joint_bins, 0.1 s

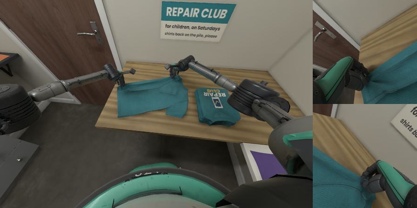R joints 65 29 -66 52 49 -41 23, 702 -226 34, 8 1 -100, 99 9 8, 1, tips 16 41 123, 22 56 126, 4 56 125, -13 55 122, -29 58 110. L joints 78 25 -96 64 42 -48 66, 670 132 34, 7 1 -100, -99 -8 -7, 1, tips 16 -38 123, 22 -54 126, 3 -54 125, -13 -56 122, -29 -57 110. Torso joints 289. Base. Head -9 49. Camera 110 -12 535, 58 -10 -81, -15 -99 1

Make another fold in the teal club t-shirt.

128 128 128 128 128 128 128 99 128 126 128 128 130 128 128 129 128 128 129 127 128 130 127 128 128 128 128 128 128 128 103 128 130 128 127 127 127 128 126 128 128 127 128 128 129 128 128 128 128 128 128 128
